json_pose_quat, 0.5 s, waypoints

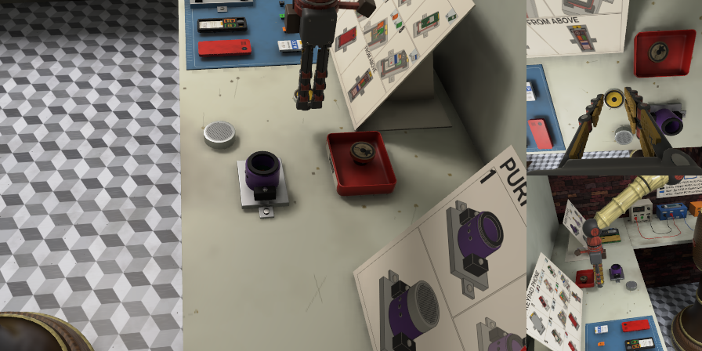R 727 351 89, 1 0 -100, 16 -99 0, 43. Camera 685 -403 703, -3 66 -75, 100 7 2
{"arm": {"position": [0.727, 0.351, 0.089], "rotation": [0.002, -0.997, -0.081, -0.003], "gripper": 0.043}}

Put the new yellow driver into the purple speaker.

{"arm": {"position": [0.680, 0.240, 0.119], "rotation": [-0.002, -1.000, -0.024, 0.001], "gripper": 0.035}}
